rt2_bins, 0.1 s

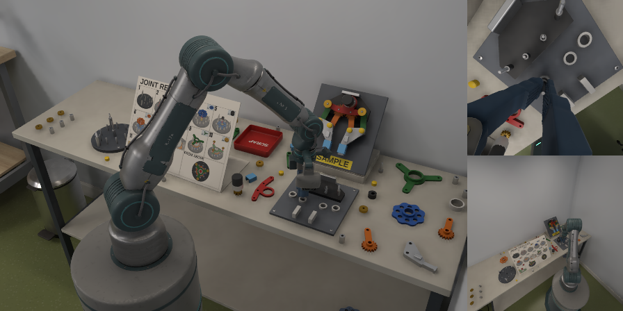R 502 -215 900, 0 0 -100, -75 -66 0, 6. Base. Camera -491 -879 1911, 58 56 -59, 67 -75 -5

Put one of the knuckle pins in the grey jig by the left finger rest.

0 128 127 126 128 128 128 255 128 128 128
